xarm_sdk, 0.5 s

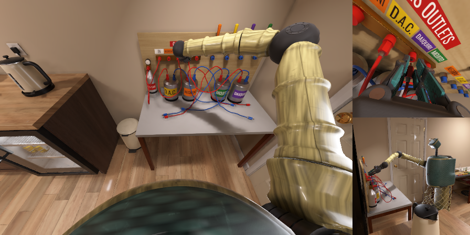R 1049 -199 355, 79 -35 -50, -9 -87 48, 19. Base. Camera 130 -10 687, 69 -8 -72, -12 -99 0
arm.set_servo_cartesian([1048.6, -199.4, 355.1, 136.2, -46.4, 29.0])
arm.set_gripper_position(146)
base.move(0.0, 0.0, 0.0)

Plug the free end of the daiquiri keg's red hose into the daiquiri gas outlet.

arm.set_servo_cartesian([1065.9, -200.2, 353.6, 135.9, -46.7, 29.0])
arm.set_gripper_position(0)
base.move(0.2, 0.0, 0.0)
